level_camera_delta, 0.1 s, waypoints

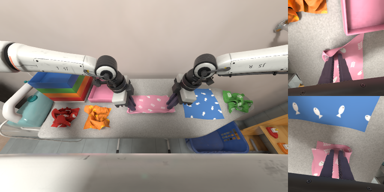R 136 449 257, -22 98 1, 0 1 -100, 13. L -58 449 246, 23 97 0, 1 0 100, 13. Base. Head 0 55. Camera 1345, 0 82 58, 100 0 0

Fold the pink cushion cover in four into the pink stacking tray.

R505505500499499498500 L490507499499499502500 B500500500 E500500
